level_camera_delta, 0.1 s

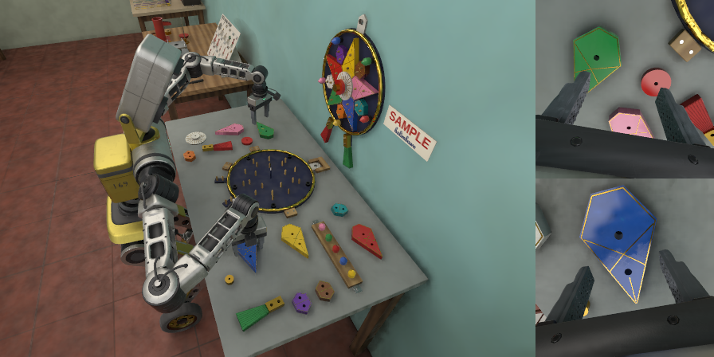R -65 857 548, -1 100 0, 94 1 35, 73. L -36 784 1197, 0 100 -1, -66 -1 -75, 73. Base. Camera 900, 0 70 71, 100 0 0

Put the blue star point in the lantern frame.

R500500500500500500500 L508542542501523500500 B500500500
